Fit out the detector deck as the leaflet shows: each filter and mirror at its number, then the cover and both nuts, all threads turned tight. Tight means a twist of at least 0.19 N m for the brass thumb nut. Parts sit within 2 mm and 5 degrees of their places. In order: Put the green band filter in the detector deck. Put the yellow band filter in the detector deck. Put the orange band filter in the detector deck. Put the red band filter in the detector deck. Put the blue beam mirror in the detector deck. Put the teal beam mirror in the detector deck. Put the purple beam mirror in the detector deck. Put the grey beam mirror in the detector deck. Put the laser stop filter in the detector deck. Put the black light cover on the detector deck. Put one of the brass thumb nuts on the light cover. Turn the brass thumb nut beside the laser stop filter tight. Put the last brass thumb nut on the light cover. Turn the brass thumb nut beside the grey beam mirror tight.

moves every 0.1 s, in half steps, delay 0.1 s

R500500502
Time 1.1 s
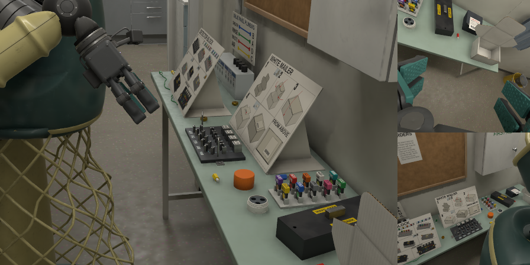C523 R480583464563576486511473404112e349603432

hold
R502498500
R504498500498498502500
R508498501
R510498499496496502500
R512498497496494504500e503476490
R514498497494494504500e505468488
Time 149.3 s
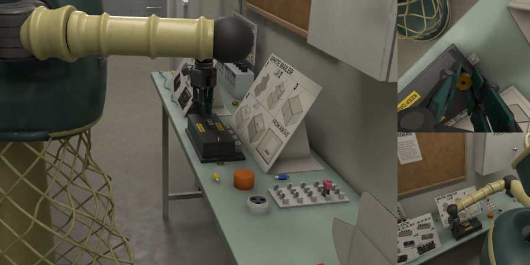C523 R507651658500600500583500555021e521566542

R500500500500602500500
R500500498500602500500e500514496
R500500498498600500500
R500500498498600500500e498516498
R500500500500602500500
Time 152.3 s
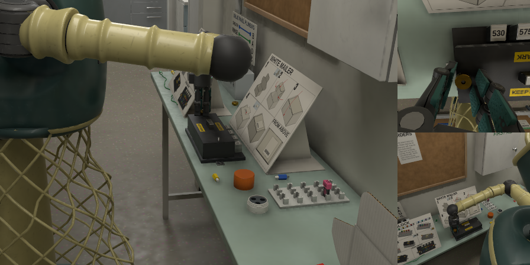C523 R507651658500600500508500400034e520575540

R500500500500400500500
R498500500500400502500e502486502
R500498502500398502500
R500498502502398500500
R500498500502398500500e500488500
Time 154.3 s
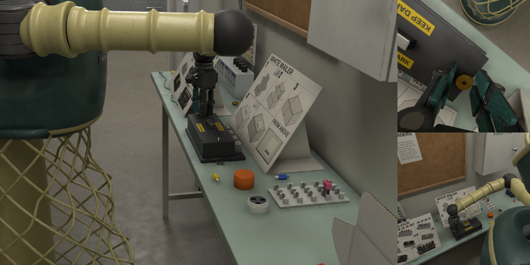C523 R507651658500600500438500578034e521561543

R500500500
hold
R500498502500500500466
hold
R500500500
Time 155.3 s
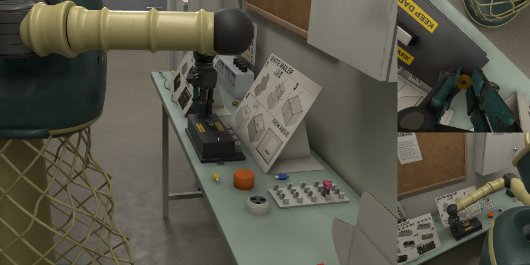C523 R507651658500600500450500587021e521562543

R500500500500594500500
R500500500500602500500e502508496
R500500500500602500500
R500500500500602500500e500510496
R500500500498602500500
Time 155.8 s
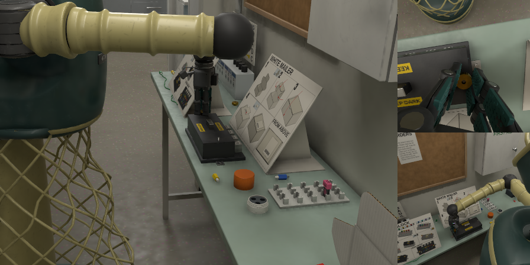C523 R507651658500600500532500595020e521563543

R500500500498602500500e498514498
R500500500500602500500
R500500500500602500500
R500500500500602500500e500514498
R500500500500602500500
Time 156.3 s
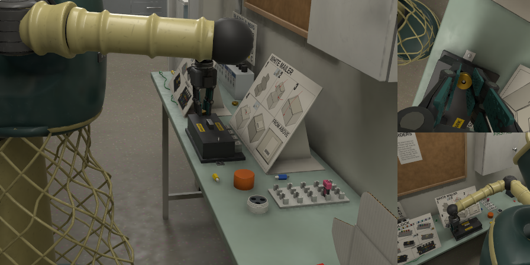C523 R507651658500600500599500517020e521567542

R500500500500602500500e498516498
R500500500498602500500
R500500500498602500500
R500500500500602500500e500516496
R500500500500602500500
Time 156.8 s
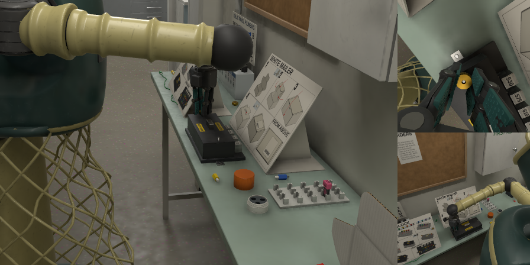C523 R507651658500600500569500427020e521571541

R500500500500602500500e498520496
R500500500500602500500
R500500500498600500500e498518498
R500500500498586500500
R500500500500564500500
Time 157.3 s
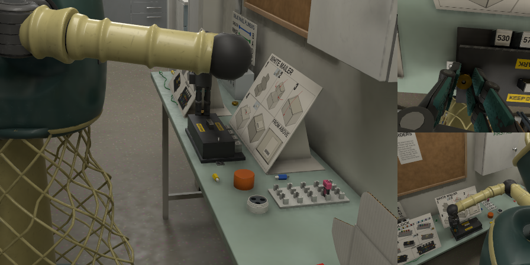C523 R507651658500600500493500400022e520575540

R500500500500536500500
hold
hold
R500500500500502500511
hold
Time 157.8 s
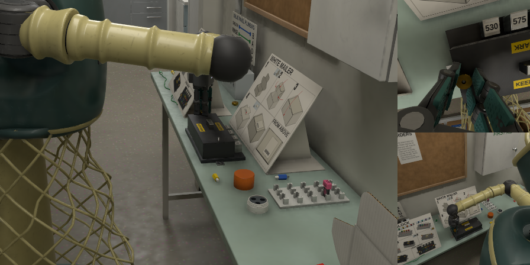C523 R507651658500600500471500404022e520576540

hold
hold
hold
hold
R500496500
R500484500
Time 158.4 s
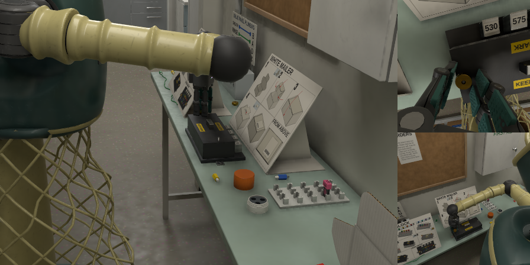C523 R507651658500600500470500404033e520576540

R502470500
R512458503506502494500
R526450508513502489506e499484478
R541438511519502487500
R555432515525502486500
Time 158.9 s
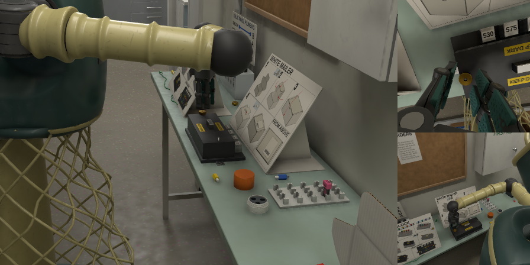C523 R511640659505600507470508405040e520571535

R559424522525500490500
R555422525520498495500
R550422531514500501500
R546422537510504507500
R541424547507510508500e506482536
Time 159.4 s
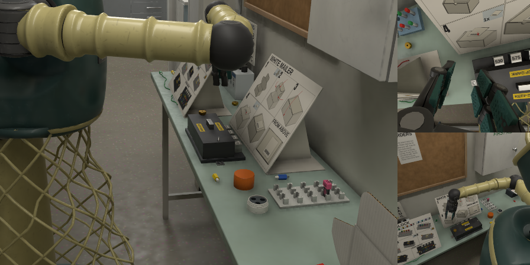C523 R525621665511597523470526408039e520565531

R535428552505512508500
R529438552504514504500
R523450548502514500500
R518466535500510498500
R511480523500506498500
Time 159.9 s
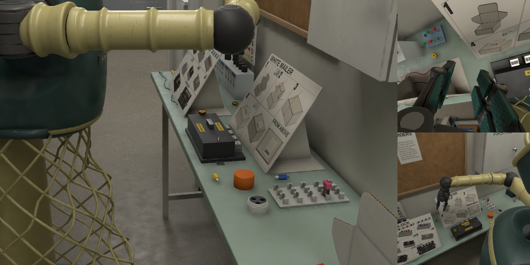C523 R534603678508596527459527413039e521558543

R505490510502504500500
R502496504
hold
hold
R500500498
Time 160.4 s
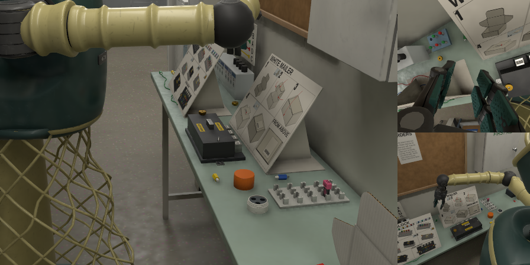C523 R536600681509596527456528415039e521556547

R500500496 B500500502
R502500494500502500500 B500500504
R502500494 B500500507
R505500492 B500500509
R507500486500502500500 B500500512
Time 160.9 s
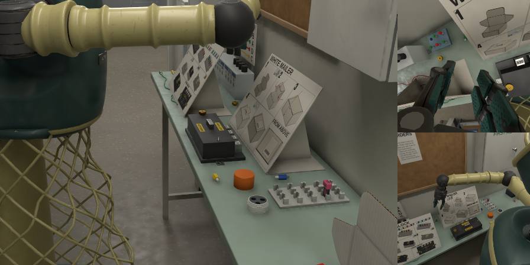C523 R535600682509596527456528415039e521556547

R510500481500504500500 B500500514
R512500477500504500500 B500500516
R513500473500506500500 B500500518
R516500470500506500500e499504470 B500500519
R517500466498506500500e500504468 B500500521
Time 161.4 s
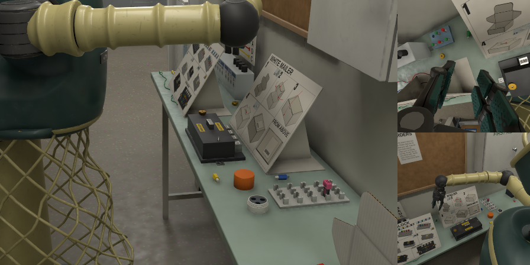C523 R534600685508596527458528414039e525556549

R520498460498508500500e501504468 B500500522
R521498461500508500500e500500462 B500500523
R522504457500508500500e500504455 B500500523
R524500454500508500500 B500500523
R525498452500510500500 B500500522
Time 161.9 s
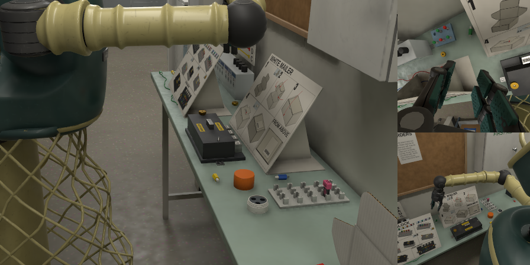C523 R533600687508596527459528413039e530557551

R523500454500510500500 B500500522
R523500456498508500500 B500500521
R524500457498508499500 B500500520
R522500459500508500500 B500500519
R521500460500508500500 B500500517
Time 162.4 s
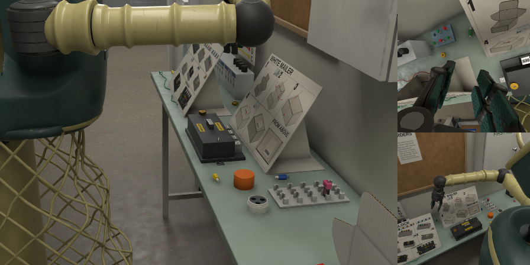C523 R533600686509596527459528413039e535557551

R519500462500508500500e500506462 B500500515
R518500466500506500500 B500500513
R515500469499504502500 B500500510
R514498473499506502500 B500500508
R510500478 B500500506
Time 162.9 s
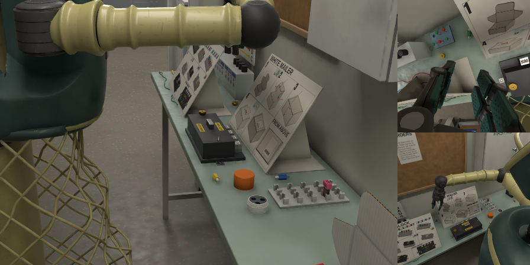C523 R534600684509596527458528414039e537557549

R508500484498502499500
R507500488498502499500
R504500491500502500500
R503500493500502500500
hold
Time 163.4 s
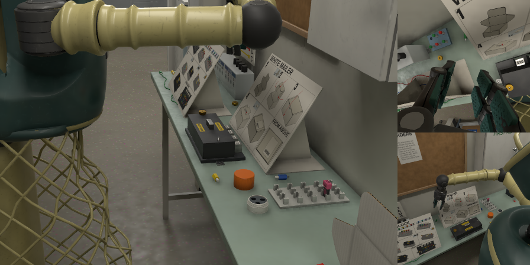C523 R535600682509596527456528415039e537557547

hold
R499500502500500500493
R503504508502494494500
R506510517502486488500
R510516530505480481500
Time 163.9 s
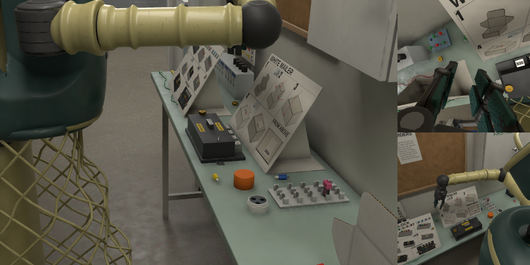C523 R536600682510596527458529414033e537557547

R516520538507472475500
R518522543507468471500
R520524544506464466500
R520524544505464465500
R520524544502462467500
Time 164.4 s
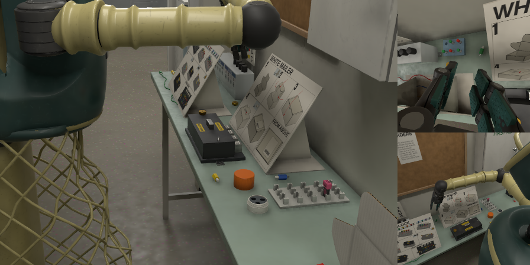C523 R541607693526589537495540408032e538558552

R519522541501462468500
R521522540501462468500e500510511
R522520538501460468500e500512511
R522520538499460470500
R522518538498460471500
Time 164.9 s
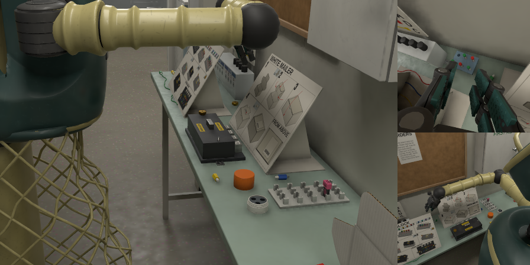C523 R547613704535580549539535415032e538559557

R522520538496458471500
R523518536495458473500
R520518533495458474500
R513520533495458474500
R509520533494456476500
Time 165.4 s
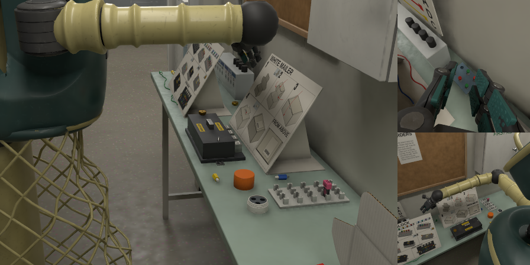C523 R553619714534574559576516437032e537558562

R505522532491456479500
R499520532490456481500
R490522533489456483500e496496533
R485524533488454487500
R478524535485454494500
